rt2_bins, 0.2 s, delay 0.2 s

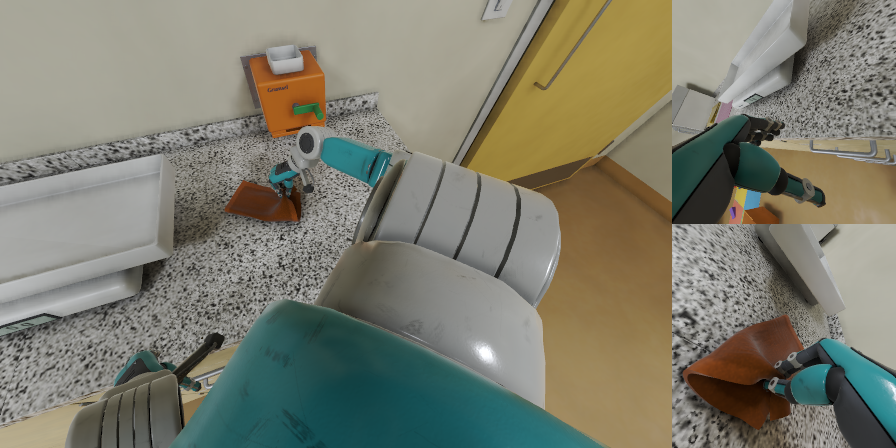R 326 -342 43, 5 3 -100, 90 42 6, 1, tips 10 23 83, 14 34 83, 4 33 84, -8 29 81, -18 30 72. L 254 19 100, 0 0 -100, -100 0 0, 63, tips 10 8 81, 14 -69 82, 3 -70 83, -8 -70 80, -19 -69 68. Camera 55 -66 476, 24 -49 -84, -90 -44 0

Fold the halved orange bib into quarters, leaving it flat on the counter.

0 128 128 129 128 128 128 255 128 128 128 128 128 128 128 128 128 128 128 128 128 128 128 128 128 128 128 128 128 0 128 128 128 128 128 128 128 128 128 128 128 128 128 128 128
